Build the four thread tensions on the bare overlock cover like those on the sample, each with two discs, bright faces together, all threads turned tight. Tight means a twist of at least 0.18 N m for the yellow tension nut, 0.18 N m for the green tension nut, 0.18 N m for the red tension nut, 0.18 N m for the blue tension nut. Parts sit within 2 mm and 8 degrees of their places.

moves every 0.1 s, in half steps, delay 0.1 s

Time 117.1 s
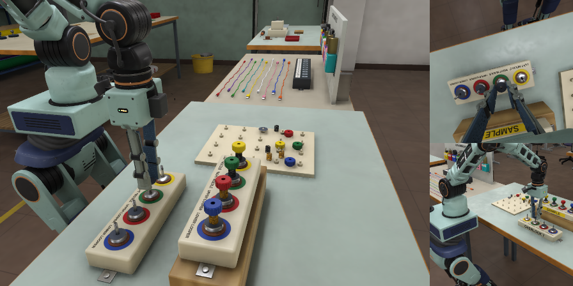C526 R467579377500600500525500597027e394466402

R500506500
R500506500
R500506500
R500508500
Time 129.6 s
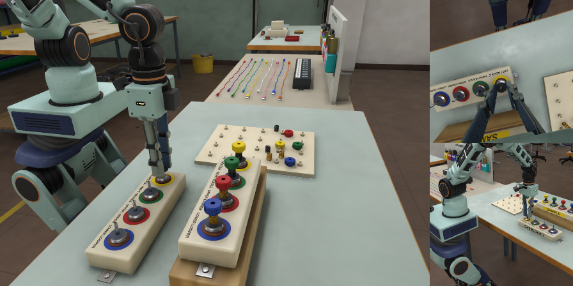C526 R471582392500600500526500597027e399462405

R500510500
R500510500
R500508500
R500506500
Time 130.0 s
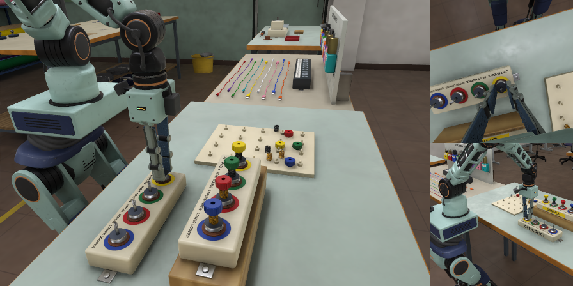C526 R471585392500600500526500597027e400463404

hold
hold
R500500500500500500510
R500500500500500500509
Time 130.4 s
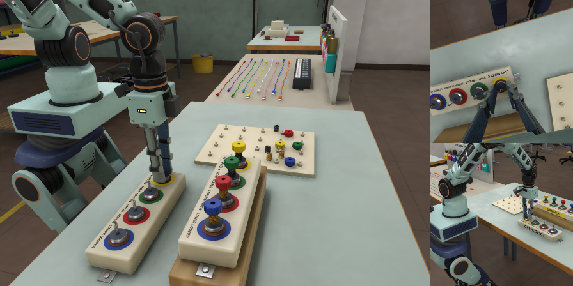C526 R471585392500600500526500597027e400464404

hold
hold
hold
hold
R500486500
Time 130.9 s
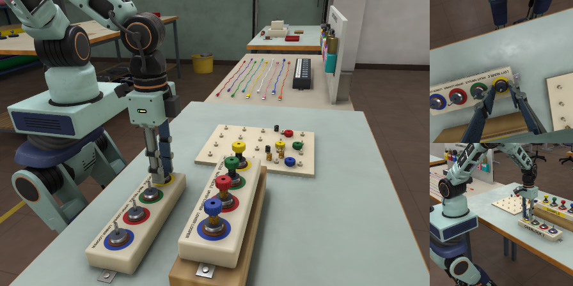C526 R471585392500600500526500597036e400464404

R500468500
R505448503
R513436506e488482522
R538438518
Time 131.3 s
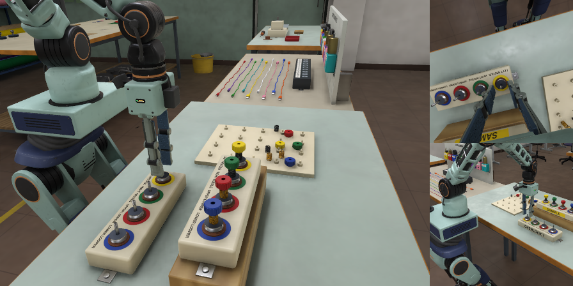C526 R471581392500600500526500597036e398461407

R564452529502500500488
R584468538
R591482541500502500500
R593494542e575522487
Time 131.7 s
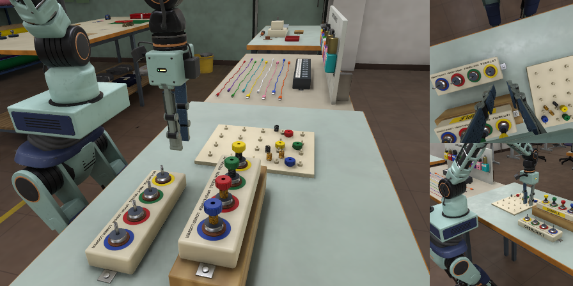C526 R484568398500600500526500597028e405459409

R595500544
R593508542
R595514542500502500500
R591522541
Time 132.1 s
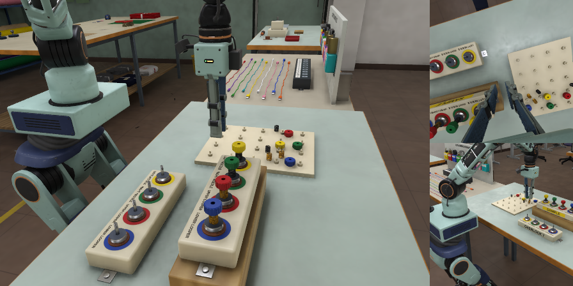C526 R504567408500600500526500596024e423465407

R591528541e581544500
R584536538500502498500e575548501
R575548533
R559554526
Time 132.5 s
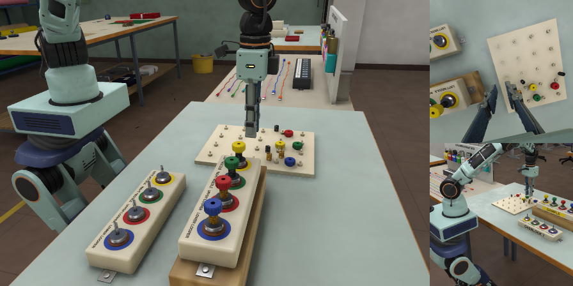C526 R524573417499600500528500596024e442475407

R538554518
R517542505
R504528501
R500514500
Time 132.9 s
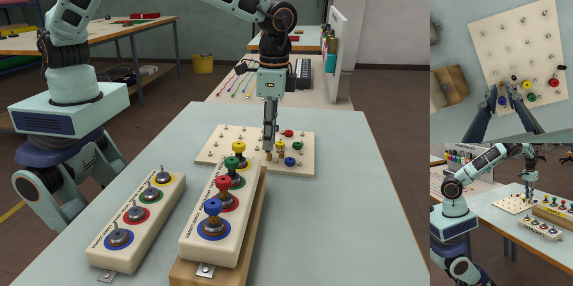C526 R533584421499600500528500596024e452483409

hold
hold
hold
R500510500
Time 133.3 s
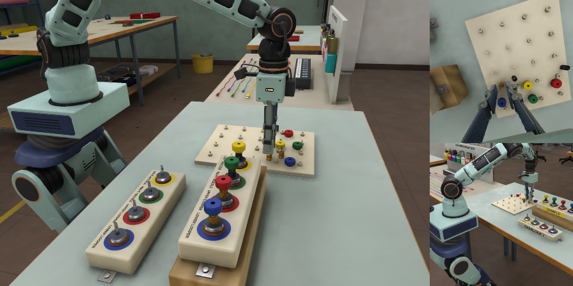C526 R533586421500600500528500596024e452484408

R498520500
R498524500
R500522498
R500516500e501512492
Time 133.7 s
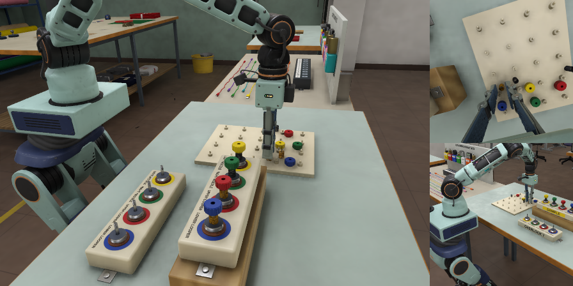C526 R533590421500600500528500596024e453485408

R500510500
hold
hold
R500500500500500498487
